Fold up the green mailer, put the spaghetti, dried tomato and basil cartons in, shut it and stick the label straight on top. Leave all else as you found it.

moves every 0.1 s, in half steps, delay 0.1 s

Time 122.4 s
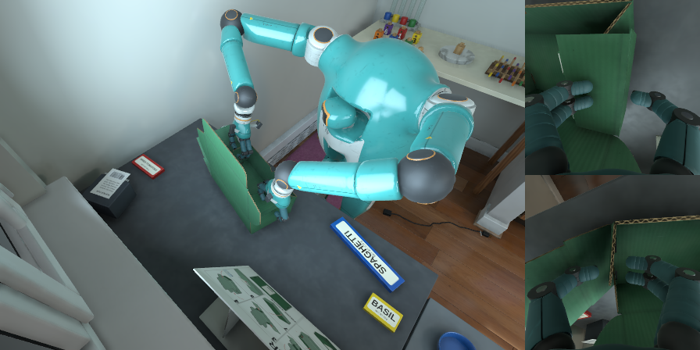C551 R477695440483598485553496415034t500474629i512525630m488525631e474609515 L507691374483596523552529419048t500532630i512468631m488467632e571596328

Li500499501m500501500
R500502500 Lm500501500
L505508496497500497500i500500501m500502500
Rt500506500i500495500m500495500
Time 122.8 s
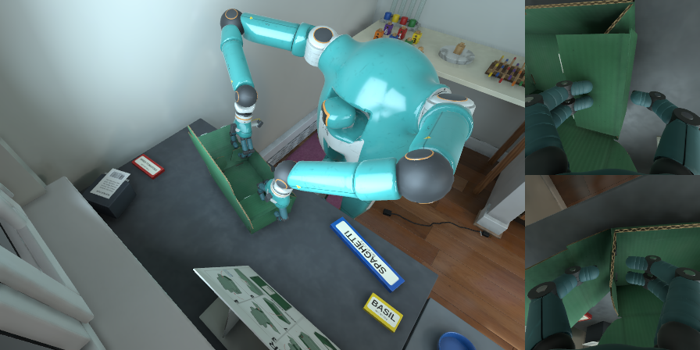C551 R478695440484598486553496415034t500474629i512525630m488525631e474609515 L507691375483596523552529419048t500532629i512467631m488467631e571596329

Li500501501m500503500
R501500497i500495500m500495500
Rt500503500i500495500m500495500 Li500502500m500503499
R501498497500498500500i500495500m500495500 Lm500503499
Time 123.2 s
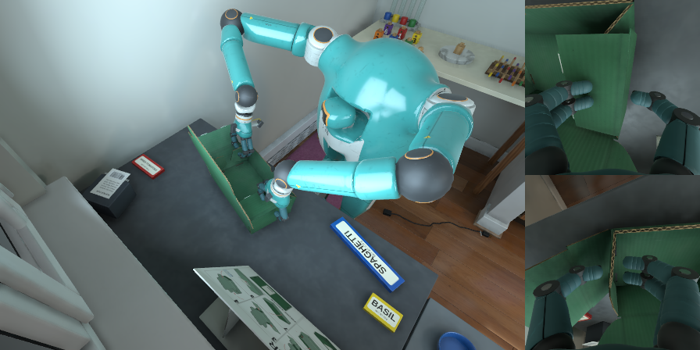C551 R478695440484598486553496415024t500479629i512520630m488520631e474609515 L507691374484596523552528419048t500532629i512467631m488467631e571596329

Rt500502500i500495500m500495500 Lm500503499
Rt500503500i500495500m500495500 Li500502501
R501500497t500504500i500495500m500495500 Li500502501m500502500
Rt500504500i500495500m500495500
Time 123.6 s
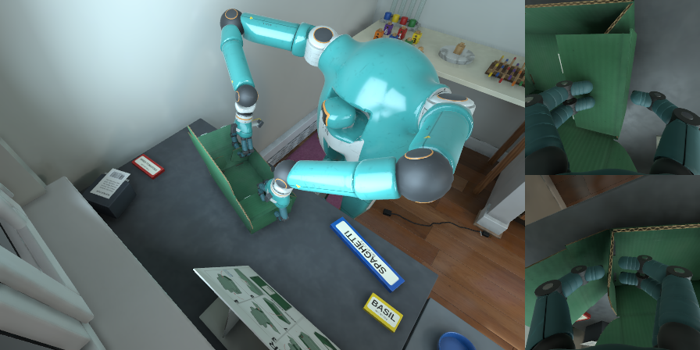C551 R478694440484598486554496416016t500482630i512515630m488515631e474608515 L507691374484596523552528419046t500532629i512468631m488470630e571596329

R501500497t500504500i500495500m500495500 Li500503500
R501500497t500504500i500495500m500495500
R501498497t500504500i500495500m500495500
R498500496t500504500i500495500m500495500 Li500503501m500500501
